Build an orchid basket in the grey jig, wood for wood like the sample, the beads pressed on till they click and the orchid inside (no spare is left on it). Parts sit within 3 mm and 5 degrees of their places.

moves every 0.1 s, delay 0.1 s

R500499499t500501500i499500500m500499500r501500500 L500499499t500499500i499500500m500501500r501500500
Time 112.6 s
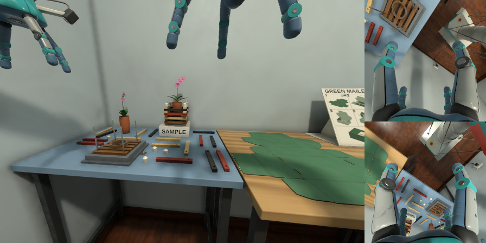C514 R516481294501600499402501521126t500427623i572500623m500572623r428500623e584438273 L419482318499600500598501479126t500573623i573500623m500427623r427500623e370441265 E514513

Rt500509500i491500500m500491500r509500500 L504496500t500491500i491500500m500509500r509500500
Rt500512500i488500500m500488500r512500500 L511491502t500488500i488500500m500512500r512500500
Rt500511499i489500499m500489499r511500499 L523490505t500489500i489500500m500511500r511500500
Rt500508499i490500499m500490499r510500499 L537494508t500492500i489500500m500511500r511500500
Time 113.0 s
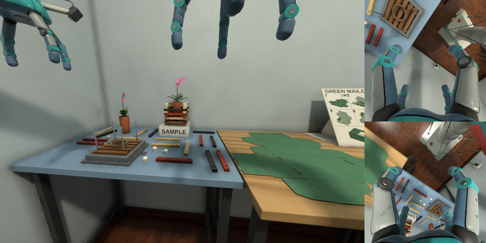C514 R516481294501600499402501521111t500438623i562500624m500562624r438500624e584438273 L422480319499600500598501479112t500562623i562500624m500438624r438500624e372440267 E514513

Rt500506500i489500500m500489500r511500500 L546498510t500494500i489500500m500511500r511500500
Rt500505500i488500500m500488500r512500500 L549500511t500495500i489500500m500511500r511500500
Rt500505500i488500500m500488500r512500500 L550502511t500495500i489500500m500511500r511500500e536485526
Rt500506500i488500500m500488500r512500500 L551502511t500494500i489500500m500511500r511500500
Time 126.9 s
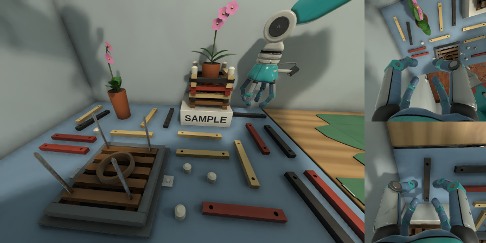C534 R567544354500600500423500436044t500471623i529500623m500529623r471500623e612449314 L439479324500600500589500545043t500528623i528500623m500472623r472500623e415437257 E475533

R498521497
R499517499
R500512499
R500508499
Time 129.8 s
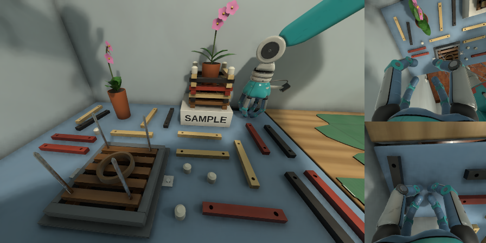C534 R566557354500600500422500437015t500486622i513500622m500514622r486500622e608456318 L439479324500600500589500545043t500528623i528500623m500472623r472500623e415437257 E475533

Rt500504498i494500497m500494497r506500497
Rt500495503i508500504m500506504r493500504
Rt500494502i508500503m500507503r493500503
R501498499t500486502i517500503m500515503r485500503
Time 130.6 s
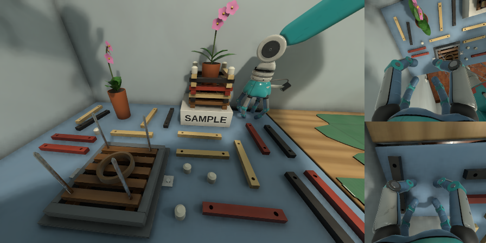C534 R566556354500600500422500437051t500467623i532500623m500531623r468500623e608455318 L439479324500600500589500545043t500528623i528500623m500472623r472500623e415437257 E475533

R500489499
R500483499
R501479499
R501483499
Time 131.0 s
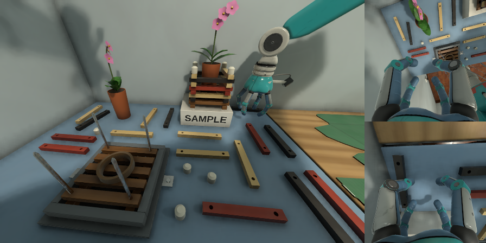C534 R566551353500600500422500437058t500464623i536500623m500536623r464500623e609454317 L439479324500600500589500545043t500528623i528500623m500472623r472500623e415437257 E475533

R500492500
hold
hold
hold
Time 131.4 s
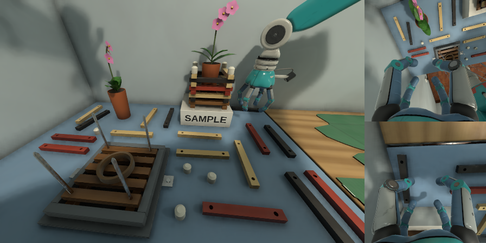C534 R565548354500600500422500437058t500464623i536500623m500536623r464500623e611452316 L439479324500600500589500545043t500528623i528500623m500472623r472500623e415437257 E475533

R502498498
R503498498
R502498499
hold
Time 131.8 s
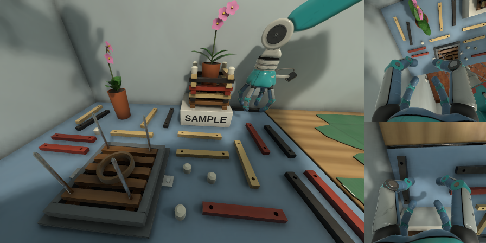C534 R566548353500600500422500437058t500464623i536500623m500536623r464500623e611452315 L439479324500600500589500545043t500528623i528500623m500472623r472500623e415437257 E475533

hold
R502495507500501500500t500491500i508500500m500509500r491500500
R504493514500502500500t500483500i517500500m500517500r482500500
R504497515500503500500t500478500i523500500m500523500r477500500
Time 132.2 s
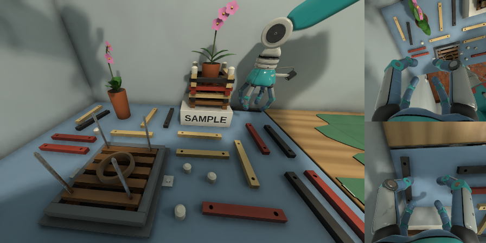C534 R567547356500600500422500438068t500459623i540500623m500540623r460500623e611452316 L439479324500600500589500545043t500528623i528500623m500472623r472500623e415437257 E475533

R503503513500503500500i517500500
R502503508
hold
Rr496500500
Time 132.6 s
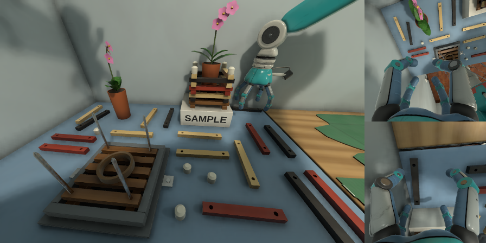C534 R568548360500600500420500440106t500440623i560500623m500560623r443500623e609453317 L439479324500600500589500545043t500528623i528500623m500472623r472500623e415437257 E475533

Rr495500500
Rr495500499
R501501500r495500499
R500503500
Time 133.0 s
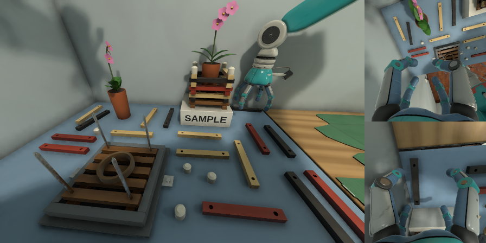C534 R568548360500600500420500440107t500440623i560500623m500560623r442500624e609453317 L439479324500600500589500545043t500528623i528500623m500472623r472500623e415437257 E475533

R500505501r495500499
R501505501r495500499
R501504501r495500498
R501504501r495500498
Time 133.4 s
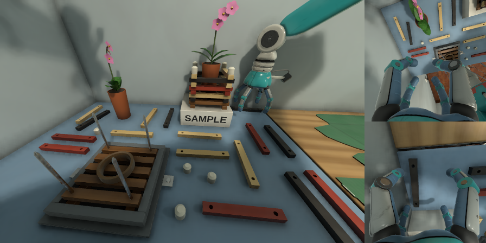C534 R568550360500600500420500440107t500440623i560500623m500560623r440500624e609454318 L439479324500600500589500545043t500528623i528500623m500472623r472500623e415437257 E475533

R501505501
R501505501r494500498
R500505501
R500505501
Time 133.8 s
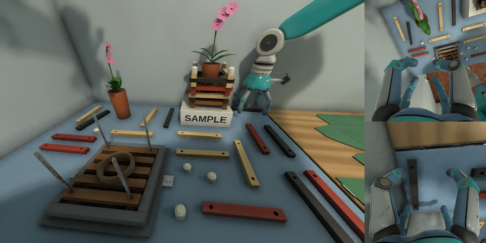C534 R568553360500600500420500439107t500440623i560500623m500560623r440500623e608456318 L439479324500600500589500545043t500528623i528500623m500472623r472500623e415437257 E475533

R500505502r494500499
R501505502
R501498500500500500500
R501496501500501500500
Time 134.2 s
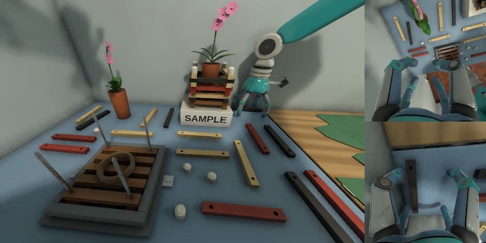C534 R568555360500600500421500439107t500440623i560500623m500560623r439500623e607457319 L439479324500600500589500545043t500528623i528500623m500472623r472500623e415437257 E475533

hold
hold
hold
hold
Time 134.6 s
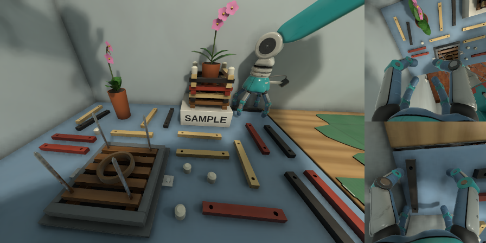C534 R567554360500600500420500439107t500440623i560500623m500560623r439500623e608457319 L439479324500600500589500545043t500528623i528500623m500472623r472500623e415437257 E475533

hold
R501499501
R501500500r496500499
R501501500
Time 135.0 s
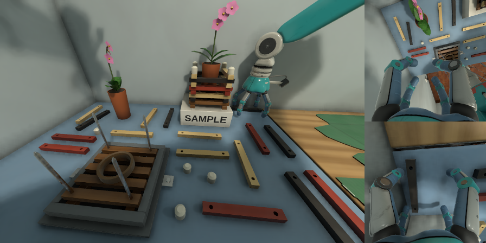C534 R567555360500600500420500439107t500440623i560500623m500560623r439500623e608457319 L439479324500600500589500545043t500528623i528500623m500472623r472500623e415437257 E475533

R501502499
R500503499
R500503499
Rr498500499
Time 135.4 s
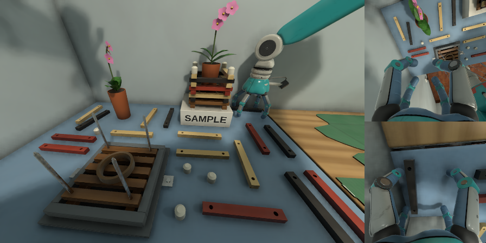C534 R567556360500600500420500440107t500440623i560500623m500560623r437500623e608457319 L439479324500600500589500545043t500528623i528500623m500472623r472500623e415437257 E475533

hold
Rr499500500
Rr499500500
Rt500503500i497500500m500497500r504500500
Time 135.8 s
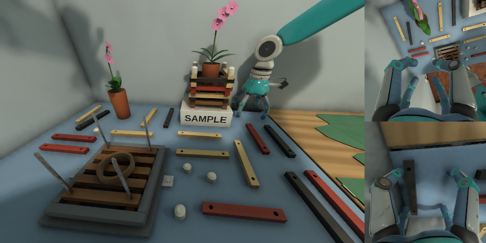C534 R567556359500600500420500440107t500440623i560500623m500560623r437500623e607458319 L439479324500600500589500545043t500528623i528500623m500472623r472500623e415437257 E475533

R501499499t500511500i489500500m500488500r513500500
Rt500511500i488500500m500488500r513500500
Rt500508500i488500500m500488500r513500500
Rt500504500i488500500m500488500r513500500
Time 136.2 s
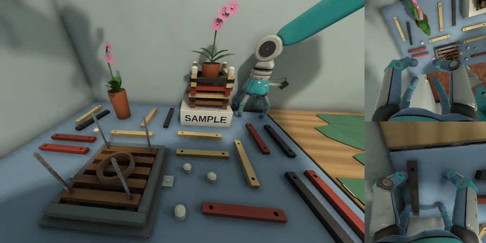C534 R568556359500600500420500440086t500450623i550500623m500550623r449500623e608458319 L439479324500600500589500545043t500528623i528500623m500472623r472500623e415437257 E475533

R500499499t500504500i488500500m500488500r513500500
Rt500505500i488500500m500488500r512500500
Rt500507500i488500500m500488500r512500500
Rt500511500i488500500m500488500r512500500
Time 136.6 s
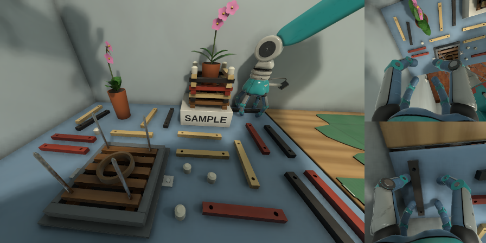C534 R568556359500600500420500440067t500455623i536500623m500536623r463500623e608458319 L439479324500600500589500545043t500528623i528500623m500472623r472500623e415437257 E475533

Rt500512500i488500500m500488500r511500500
Rt500512500i487500500m500488500r511500500
Rt500513500i488500500m500488500r512500500
Rt500513500i494500500m500494500r510500500
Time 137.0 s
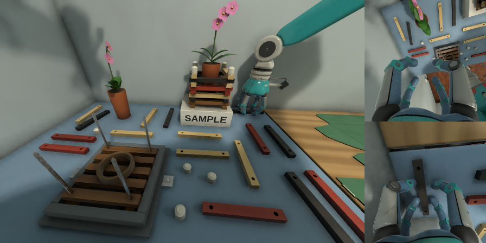C534 R568556359500600500420500440039t500470623i522500624m500522624r476500623e608458319 L439479324500600500589500545043t500528623i528500623m500472623r472500623e415437257 E475533

Rt500513500i495500500m500495500r505500500
Rt500506500m500499500r499500500
Rt500502498i493500497m500492497r506500497
Rt500507495i484500491m500483491r516500492
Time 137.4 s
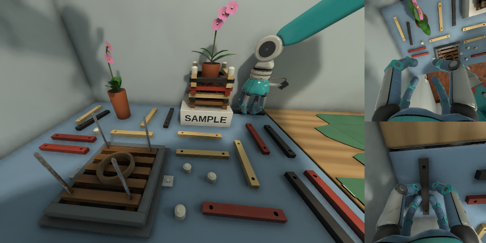C534 R568556359500600500420500440025t500480624i518500624m500519624r481500624e608458319 L439479324500600500589500545043t500528623i528500623m500472623r472500623e415437257 E475533

Rt500513493i478500487m500477487r523500488
Rt500515492i478500487m500478487r524500487
Rt500514493
Rm500478487r522500488
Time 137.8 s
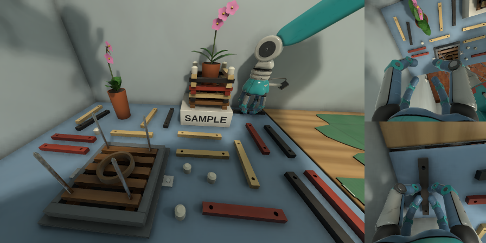C534 R568556359500600500420500440021t500481622i515500622m500516623r483500623e608458319 L439479324500600500589500545043t500528623i528500623m500472623r472500623e415437257 E475533

hold
Ri479501488r522501488
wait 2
R500493499
R500486497
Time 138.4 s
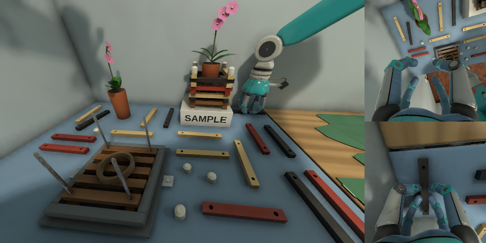C534 R568556359500600500420500440021t500481622i515500622m500516623r483500623e608458319 L439479324500600500589500545043t500528623i528500623m500472623r472500623e415437257 E475533

R498476488500496500500
R495468477500491500500
R491465467500487500500
R486467461500485500500
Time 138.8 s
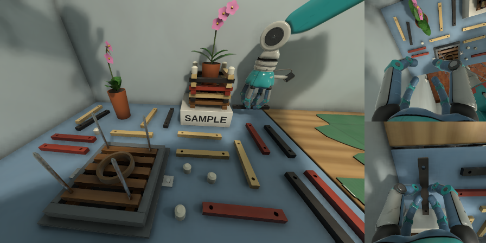C534 R566547354500600500424500435021t500481622i515500622m500516623r483500623e612452315 L439479324500600500589500545043t500528623i528500623m500472623r472500623e415437257 E475533

R482471459500483500500
R479473458500481500500i479501488m499478487r522501487e503486492
R476475459500480499500i479501488m499478487r522501487
R473476459499479499500i479501488m499478487r522501487
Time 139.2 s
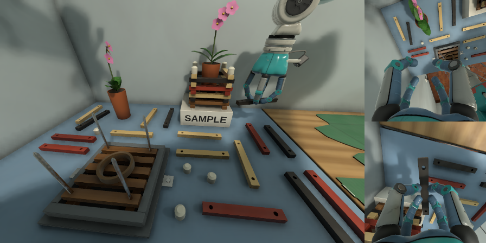C534 R559534337500600501443500418021t500481622i515500622m500516623r483500623e617446309 L439479324500600500589500545043t500528623i528500623m500472623r472500623e415437257 E475533

R471478461499478500500i479501488m499478487r522501487
R469479462499478500500i479501488m499478487r522501487
R466481462500478500500i479501488m499478487r522501487
R463483464500477500500i479502488m498478487r522501487
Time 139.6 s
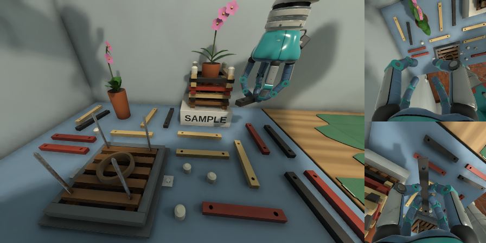C534 R546524319500600500474500404021t500481622i515500622m500516623r483500622e612442311 L439479324500600500589500545043t500528623i528500623m500472623r472500623e415437257 E475533

R461485466500477500500i479502488m498478487r522502487e459486518
R460487467499477500500i479502488m498478487r522502487
R457488468499477500500i479502488m498478487r523502487
R456490471500478501500i479502488m498478487r523502487
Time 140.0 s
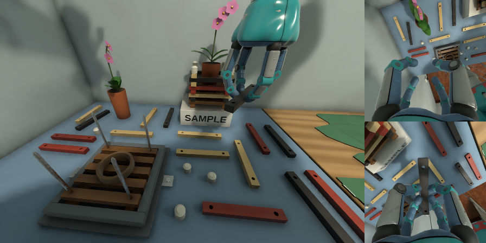C534 R532519306501600501504501400021t500481622i515500622m500516623r483500622e595436319 L439479324500600500589500545043t500528623i528500623m500472623r472500623e415437257 E475533

R455493474500480501500i479502488m498478487r523502487
R453496476500480500500i479502488m498478487r523502487e439496505
R451498479500481500500i479502488m498478487r523502487e440499501
R451501482500483501500i479502488m498478487r523502487e445505498
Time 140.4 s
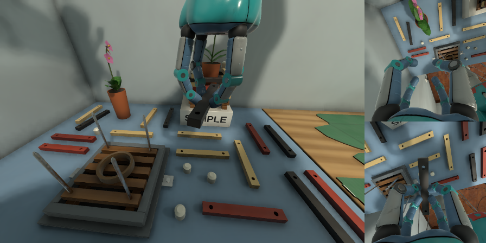C534 R510515292501600500541500409021t500481622i515500622m500516623r483500623e569434323 L439479324500600500589500545043t500528623i528500623m500472623r472500623e415437257 E475533

R452505486499484501500i479502488m498478487r523502487e449510496
R457507490500487500500i479502488m498478487r523502487
R468508494500491500500i479502488m498478487r523502487
R480508498500494501500i479502488m498478487r523502487
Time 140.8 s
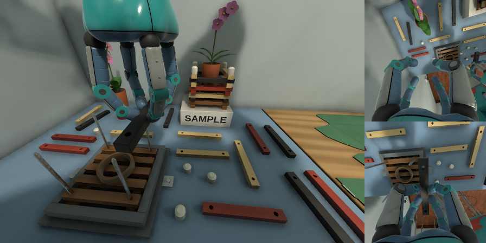C534 R489518286501600500561500421021t500481622i515500622m500516623r483500623e546437320 L439479324500600500589500545043t500528623i528500623m500472623r472500623e415437257 E475533

R492504500i479502488m497478487r523502487
Ri479502488m497478487r523502487
R500499499i479502488m497478487r523502487
Ri480502488m497478487r523502487
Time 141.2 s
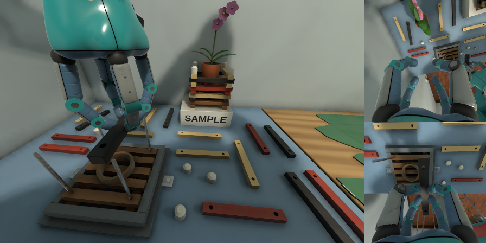C534 R483520285500600500565500424021t500481622i515500622m500516623r483500623e541440320 L439479324500600500589500545043t500528623i528500623m500472623r472500623e415437257 E475533

Ri480502488m497478487r523502487
R500499502500501500500i480502488m497478487r523502487
R500500504499502500500i480502488m497478487r523502487
R500500505498502500500i480502488m497478487r523502487
R500500505499502500500i480503488m497478487r523502487
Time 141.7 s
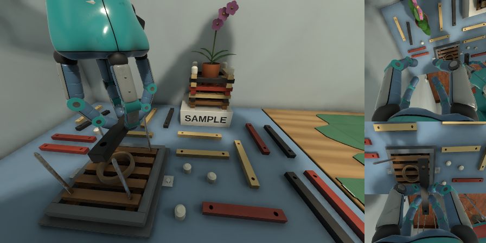C534 R483521286500600499564499423021t500481622i515500622m500516623r483500623e541441320 L439479324500600500589500545043t500528623i528500623m500472623r472500623e415437257 E475533

R500501502t499513494i480503489m497478488r523502487
R500503500i480503489m497478487r523503487
R500504499i480503489m497478488r523503487
R500504499i480503489m497478488r523503487
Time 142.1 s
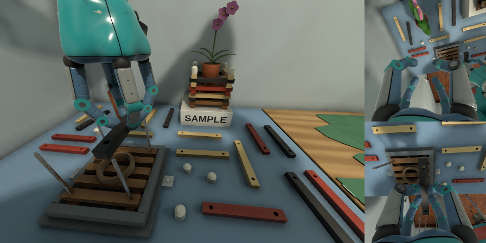C534 R483522288500600498563499422021t500481622i515500622m500516623r483500623e542442321 L439479324500600500589500545043t500528623i528500623m500472623r472500623e415437257 E475533

R500504499i480503489m497478488r523503487
R500504499i480503489m497478487r523503487
R500504499i480503489m497478487r523503487
R501504499i480503489m497478487r523503487
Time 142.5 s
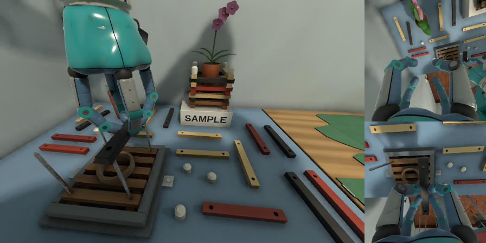C534 R483524288500600498563499422021t500481622i515500622m500516623r483500623e541443321 L439479324500600500589500545043t500528623i528500623m500472623r472500623e415437257 E475533

R501498499i480503489m497478487r523503487
Ri480503489m497478487r523503487
R500499499i480503489m497478487r523503487
Ri480503489m497478487r523503487
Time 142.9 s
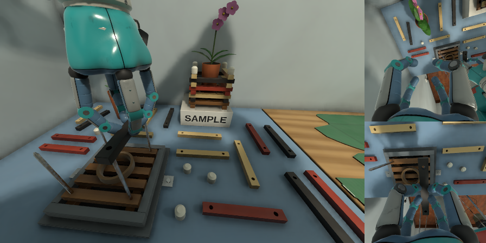C534 R483524288500600498563499422021t500481622i515500622m500516623r483500623e542443321 L439479324500600500589500545043t500528623i528500623m500472623r472500623e415437257 E475533

Ri480503489m497478487r523503487
Rt499512494i480503489m497478487r523503487
Rt499512494i480503489m497478487r523503487
R500497500t499512494i480503489m496478487r523503487
R501497499t499512494i481503489m496478487r523503487
R502497497501500500500t499512494i481503489m496478487r523503487
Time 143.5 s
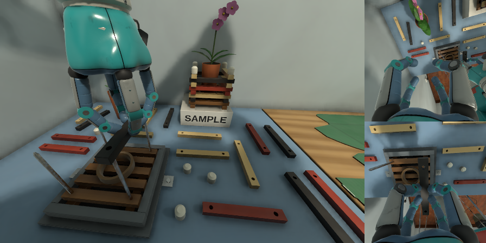C534 R483524288500600498563499422021t500481622i515500622m500516623r483500623e541443321 L439479324500600500589500545043t500528623i528500623m500472623r472500623e415437257 E475533

R502498495t499512494i481503489m496478487r523503487
Rt499512494i481503489m496478487r523503487
R501500499t499512494i481503489m496478487r523503487
R501502499t499512494i481503489m496478487r523503487
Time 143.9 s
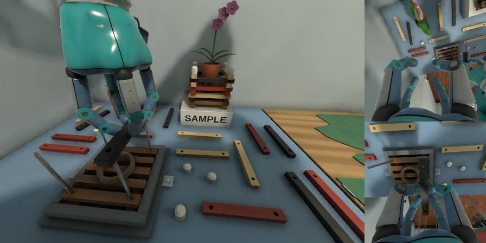C534 R483524287500600499563499422021t500481622i515500622m500516623r483500623e541443321 L439479324500600500589500545043t500528623i528500623m500472623r472500623e415437257 E475533

R501503499t499512494i481503489m496478487r523503487
R500504499t499512494i481503489m496478487r523503487
R500504499t499512494i481503489m496478487r523503486
Rt499512494i481503489m496478487r523503486
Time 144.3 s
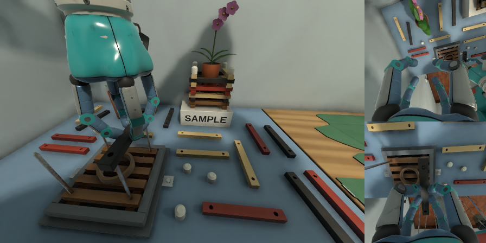C534 R483526286500600499563499422021t500481622i515500622m500516623r483500623e541444321 L439479324500600500589500545043t500528623i528500623m500472623r472500623e415437257 E475533

R501500500501500500500t499512494i481503489m496478487r523503486
Rt499512494i481503489m496478487r523503486
R500499499t499512494i481503489m496478487r523503486
R500499499t499512494i481503489m496478487r523503486
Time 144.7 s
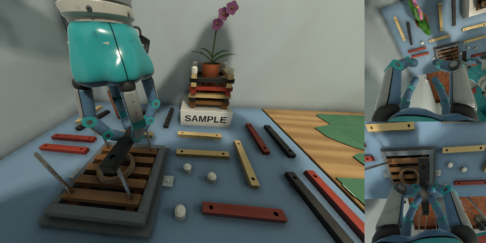C534 R483527287500600500563500422021t500481622i515500622m500516623r483500623e540444321 L439479324500600500589500545043t500528623i528500623m500472623r472500623e415437257 E475533

Rt499512494i481503489m496478487r523503486
Rt499512494i481503489m496478487r523503486
R500500499t499512494i481503489m496478487r523503486
R500505499t499512494i481503489m496478487r523503486
R501515499t499512494i481503489m496478487r523503486
R501523500t499512494i481503489m496478487r523503486
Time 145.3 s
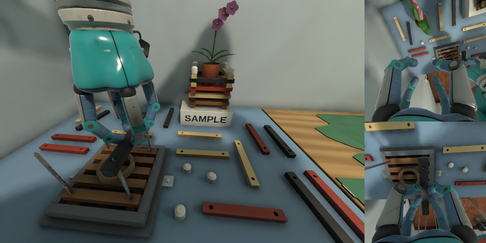C534 R483529287500600500563500422021t500481622i515500622m500516623r483500623e540445321 L439479324500600500589500545043t500528623i528500623m500472623r472500623e415437257 E475533

R500525500t499512494i482503489m496478487r523503486
R500525499t499512494i482503490m496478487r523503486
R500525499t499512494i482503490m496478487r523503486e493515500
R500521499t499512494i482503490m496478487r523503486e493513499
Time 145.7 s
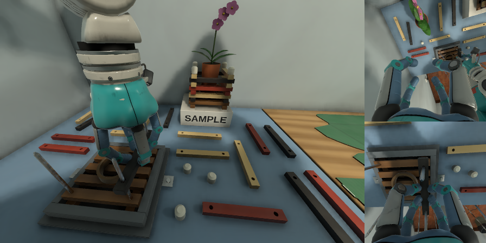C534 R484541286500600500563499422021t500481622i515500622m500516623r483500622e538453322 L439479324500600500589500545043t500528623i528500623m500472623r472500623e415437257 E475533

R500513500t499512494i482504490m495478487r523503486e497507500
R500506499t499512494i482504490m495478487r523503486e500504501
Rt499512494i482504490m495478487r523503486
Rt499512494i482504490m495478487r523503486
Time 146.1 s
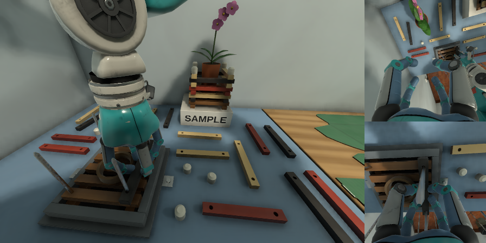C534 R483546286500600499563500422021t500481622i515500622m500516623r483500622e536457322 L439479324500600500589500545043t500528623i528500623m500472623r472500623e415437257 E475533

Rt499512494i482504490m495478487r523503486
Rt499512494i482504490m495478487r523503486
Rt499507497i489502495m497486493r515502493
R501500499t500501499i498500499m499497499r503500499
Rt500499500i501500500m500501500r499500500
Rt500498500i502500500m500502500r498500500
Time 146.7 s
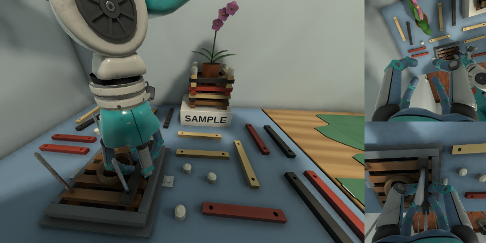C534 R483547286500600500563500422024t500480623i516500623m500517623r482500623e536457322 L439479324500600500589500545043t500528623i528500623m500472623r472500623e415437257 E475533

Rt500497500i503500500m500503500r497500500
R500499499t500495500i507500500m500506500r495500500
Rt500495500i508500500m500507500r495500500
Rt500498500i506500500m500505500
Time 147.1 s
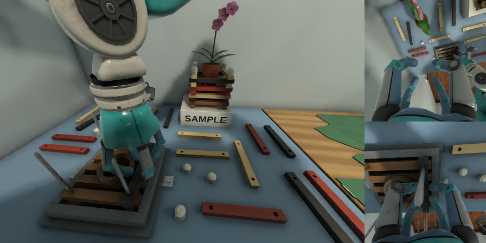C534 R483547286500600500563500422033t500475623i521500623m500522623r477500623e536457322 L439479324500600500589500545043t500528623i528500623m500472623r472500623e415437257 E475533

Ri503500500
hold
hold
R500490500t500493500i507500500m500507500r493500500
R500481500t500489500i511500500m500511500r489500500
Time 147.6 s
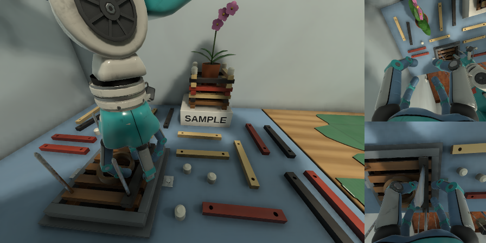C534 R483546286500600500563500422038t500474623i526500623m500526623r474500623e536457322 L439479324500600500589500545043t500528623i528500623m500472623r472500623e415437257 E475533

R501472499t500491500
R501466499
R504462500
R509461502500499500500e518474500
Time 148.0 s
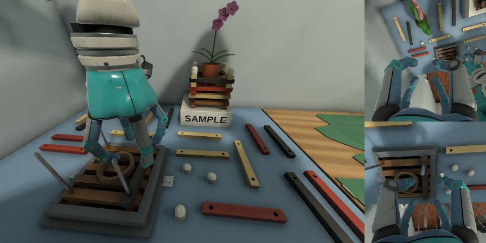C534 R484534287500600500563500422058t500464623i536500623m500536623r464500623e538450322 L439479324500600500589500545043t500528623i528500623m500472623r472500623e415437257 E475533

R523467507e529476502
R538476512e543483506
R546484514e550488506
R548490515e554492504
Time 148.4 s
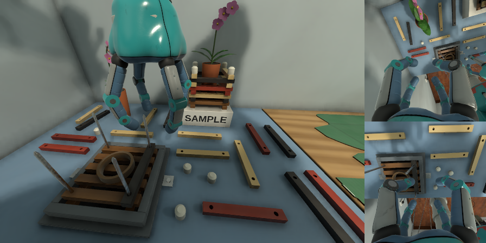C534 R496521291500600500564500423059t500464623i536500623m500536623r464500623e551440323 L439479324500600500589500545043t500528623i528500623m500472623r472500623e415437257 E475533

R547495516500499500500e555497501
R547499516e554500497
R548502516500499499500
R548504516
